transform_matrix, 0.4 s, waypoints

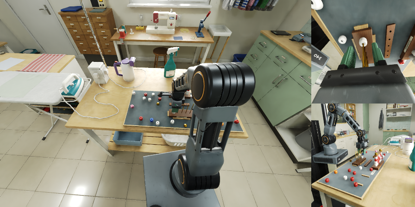R 432 -39 93, 0 0 -100, 97 -23 0, 44. Base. Camera 15 154 672, 63 -10 -77, -16 -99 0
matrix: 0.226 0.974 0.002 0.432 0.974 -0.226 -0.002 -0.039 -0.001 0.003 -1.000 0.093; gripper: 0.044
base: 0.000 0.000 0.000

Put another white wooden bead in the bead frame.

matrix: 0.134 0.991 0.004 0.419 0.991 -0.134 -0.002 -0.032 -0.001 0.004 -1.000 0.160
